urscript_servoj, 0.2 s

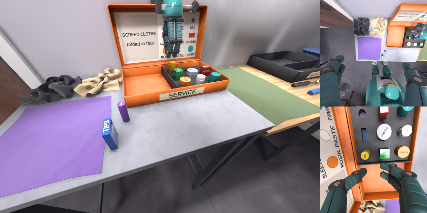R joints 99 40 -93 60 -74 78 37, 587 -163 117, -1 0 -100, -100 -1 1, 29, tips 0 -24 146, 12 22 147, -12 22 147. L joints 126 49 -75 61 -66 115 -44, 483 147 469, 0 0 -100, 0 -100 0, 126, tips 0 75 145, 12 -74 147, -12 -74 147. Torso joints 484. Base. Head -15 42. Camera 189 -22 226, 72 -19 -67, -26 -97 0
servoj([1.7204, 0.7020, -1.6252, 1.0466, -1.2942, 1.3622, 0.6449]) # right
rq_move(197) # right
set_thumb([0.000, -0.024, 0.146]) # right
set_index([0.012, 0.022, 0.147]) # right
set_middle([-0.012, 0.022, 0.147]) # right
servoj([2.1956, 0.8514, -1.3125, 1.0694, -1.1438, 2.0150, -0.7648]) # left
rq_move(0) # left
set_thumb([0.000, 0.075, 0.145]) # left
set_index([0.012, -0.074, 0.147]) # left
set_middle([-0.012, -0.074, 0.147]) # left
set_torso([0.484])
set_base([0.000, 0.000, 0.0000])
set_head([-0.2619, 0.7338])

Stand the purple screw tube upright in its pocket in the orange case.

servoj([1.7466, 0.7284, -1.6318, 1.2352, -1.3112, 1.3330, 0.7550]) # right
rq_move(195) # right
set_index([0.012, 0.023, 0.147]) # right
servoj([2.1950, 0.8519, -1.3124, 1.0707, -1.1436, 2.0145, -0.7642]) # left
